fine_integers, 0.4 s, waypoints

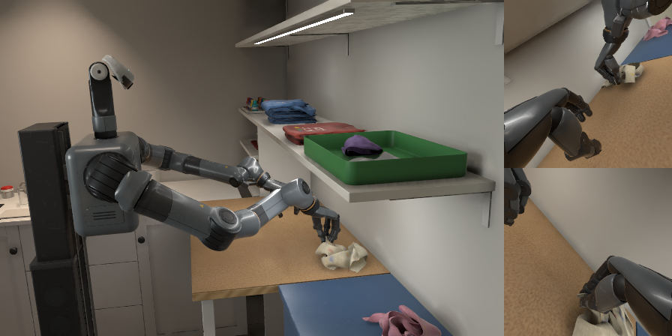R 715 55 888, 9 3 -99, 95 29 10, 0, tips 16 37 125, 24 49 124, 6 50 126, -13 47 121. L 631 236 927, 25 -12 -96, -85 45 -28, 45, tips 17 -16 124, 26 -78 125, 6 -78 125, -15 -78 121. Base. Camera 241 -1340 1463, 16 96 -22, 98 -17 -4
71494,5509,88755,18370,24752,1274,0,1572,3674,12493,2363,4892,12444,560,5036,12620,-1257,4717,12121,63105,23576,92741,-15299,25414,-3568,4548,1671,-1592,12374,2638,-7801,12468,560,-7779,12451,-1537,-7794,12068,0,0,0

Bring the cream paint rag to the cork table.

56151,5641,90591,16625,24366,3857,0,2114,7325,10769,2177,3054,11592,560,3766,11940,-1308,4781,12119,68369,24000,92748,-12289,26723,-4948,4572,1680,-1506,12370,2629,-7752,12464,560,-7785,12447,-1538,-7799,12064,3,0,-5
